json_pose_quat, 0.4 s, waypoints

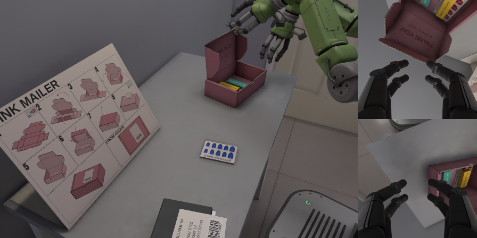R 469 -164 92, 18 23 -96, 9 97 25, 44, tips 18 -30 146, 18 30 146, -18 30 146, -18 -29 146. L 538 29 267, 79 3 -61, -28 91 -32, 37, tips 18 26 147, 18 -26 146, -18 -27 147, -18 26 146. Base. Camera 62 924 612, 50 -62 -60, -78 -63 0
{"right": {"position": [0.469, -0.164, 0.092], "rotation": [0.084, 0.056, 0.988, 0.119], "gripper": 0.044, "thumb": [0.018, -0.030, 0.146], "index": [0.018, 0.030, 0.146], "middle": [-0.018, 0.030, 0.146], "ring": [-0.018, -0.029, 0.146]}, "left": {"position": [0.538, 0.029, 0.267], "rotation": [0.435, -0.200, 0.874, -0.081], "gripper": 0.037, "thumb": [0.018, 0.026, 0.147], "index": [0.018, -0.026, 0.146], "middle": [-0.018, -0.027, 0.147], "ring": [-0.018, 0.026, 0.146]}, "base": [0.000, 0.000, 0.000]}

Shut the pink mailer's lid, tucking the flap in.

{"right": {"position": [0.478, -0.162, 0.092], "rotation": [0.024, 0.185, 0.971, 0.148], "middle": [-0.018, 0.031, 0.146]}, "left": {"position": [0.550, 0.024, 0.275], "rotation": [0.373, -0.325, 0.859, -0.130], "thumb": [0.018, 0.027, 0.147], "index": [0.018, -0.027, 0.146]}}
